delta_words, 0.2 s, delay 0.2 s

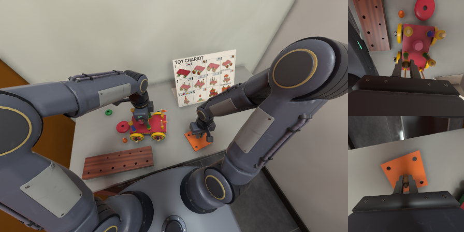R 134 633 308, 0 100 0, -97 0 -22, 13. L -129 512 331, 0 100 0, -5 0 100, 20. Base. Camera 669, 0 82 57, 100 0 0

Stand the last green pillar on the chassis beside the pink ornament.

R right 0 tipaway 0 close 13 L down 3 near 2 tipaway 0 close 19 B500500500
